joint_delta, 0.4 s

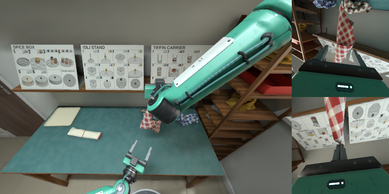R joints 140 9 -129 136 41 -83 139, 536 -53 1357, 97 -1 -25, 1 100 -1, 2. L joints -1 33 -68 121 -80 -46 91, 387 17 1022, 90 -43 1, 43 90 0, 80. Torso joints 830. Base. Head 0 42. Camera 138 0 1627, 74 0 -67, 0 -100 0

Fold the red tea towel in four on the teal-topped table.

R500500501498502501499498 L500500500500500500500500 B500500500
